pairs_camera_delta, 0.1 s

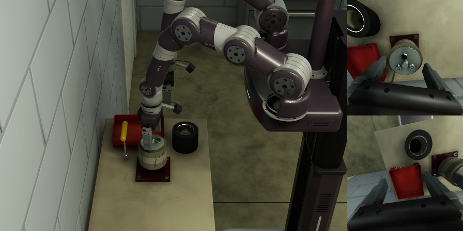R -24 -75 2015, 0 79 61, 0 61 -79, 94. L -74 76 1879, -1 79 61, -27 59 -76, 94. Base. Camera 1367, 0 -79 -61

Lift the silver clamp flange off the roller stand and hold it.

L: position x=+0 y=+10 z=+8 rotation rx=+0.1 ry=-0.1 rz=+0.1 | base forward=+0 left=+0 turn_left=+0.0
